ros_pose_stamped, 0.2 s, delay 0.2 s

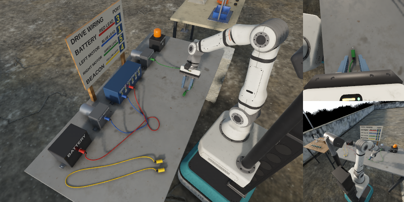R 398 20 52, -11 37 -92, 96 27 -1, 30. Base. Camera 13 724 852, 44 -47 -77, -74 -68 -1
pose: {position: {x: 0.3977, y: 0.0198, z: 0.0519}, orientation: {x: -0.595, y: -0.780, z: -0.114, w: 0.157}}
gripper: {position: 0.0303}
base: {forward: 0.0000, left: 0.0000, turn_left: 0.000}

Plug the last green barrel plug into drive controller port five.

pose: {position: {x: 0.3945, y: 0.0328, z: 0.0175}, orientation: {x: -0.591, y: -0.783, z: -0.114, w: 0.157}}
base: {forward: 0.0000, left: 0.0000, turn_left: 0.001}
